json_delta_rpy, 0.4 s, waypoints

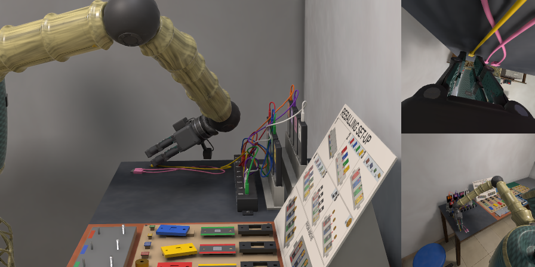R 590 -125 35, -71 47 -52, -55 -84 0, 20. Base. Camera 284 -1889 521, 23 94 -23, 97 -24 -3

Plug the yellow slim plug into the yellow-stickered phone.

{"arm": {"position": {"x": -0.4, "y": -0.1, "z": -3.6}, "rotation": {"roll": 0.1, "pitch": 0.4, "yaw": 0.0}}}
